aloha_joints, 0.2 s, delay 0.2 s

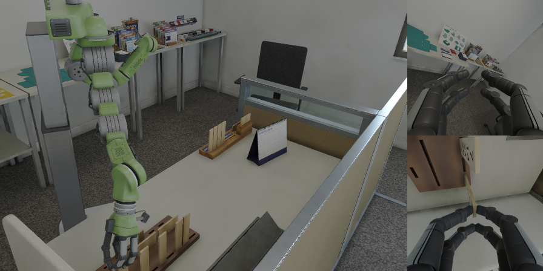R joints 92 34 33 32 12 -91 0, -2 -859 166, -27 -36 -89, 47 -86 21, 0, tips 19 -9 146, 18 7 146, -18 5 146, -18 -5 146. L joints 7 -25 67 91 72 105 -42, 422 481 452, 11 98 -15, 82 0 58, 20, tips 19 18 147, 18 -18 147, -18 -18 147, -18 18 147. Torso joints 721. Base. Camera -61 -1529 939, 36 80 -48, 92 -39 4
[0.122, -0.429, 1.173, 1.588, 1.265, 1.826, -0.735, 0.16, 0.019, 0.018, 0.147, 0.018, -0.018, 0.147, -0.018, -0.018, 0.147, -0.018, 0.018, 0.147, 1.599, 0.586, 0.575, 0.557, 0.204, -1.587, -0.003, 0.00, 0.019, -0.009, 0.146, 0.018, 0.007, 0.146, -0.018, 0.005, 0.146, -0.018, -0.005, 0.146, 0.721, 0.000, 0.000, 0.000]

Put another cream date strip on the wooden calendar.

[0.124, -0.429, 1.172, 1.588, 1.268, 1.825, -0.734, 0.16, 0.019, 0.018, 0.147, 0.018, -0.018, 0.146, -0.018, -0.018, 0.147, -0.018, 0.019, 0.147, 1.604, 0.473, 0.727, 0.632, 0.272, -1.728, 0.022, 0.00, 0.019, 0.008, 0.138, 0.018, -0.018, 0.132, -0.018, -0.019, 0.132, -0.018, 0.017, 0.132, 0.721, 0.000, 0.000, 0.000]
